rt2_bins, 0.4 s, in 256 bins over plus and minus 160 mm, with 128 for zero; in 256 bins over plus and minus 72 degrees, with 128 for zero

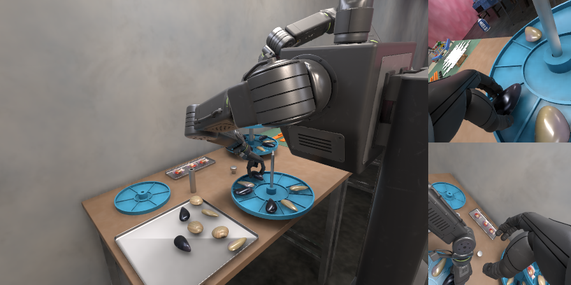R 414 -121 412, 0 0 -100, 98 17 0, 49, tips 13 9 104, 20 70 105, 5 70 105, -8 34 55, -18 33 50. L 417 -157 68, 0 0 -100, 38 93 1, 30, tips 13 -17 104, 20 -59 105, 6 -60 105, -9 -36 47, -18 -35 43. Base. Camera -157 557 566, 71 -61 -35, -66 -75 -5

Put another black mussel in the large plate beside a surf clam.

0 128 128 128 128 128 128 99 128 128 128 128 128 128 128 128 128 128 128 128 128 128 128 128 129 125 128 128 128 143 128 136 129 128 123 129 128 123 129 128 128 128 128 128 128 128 128 128
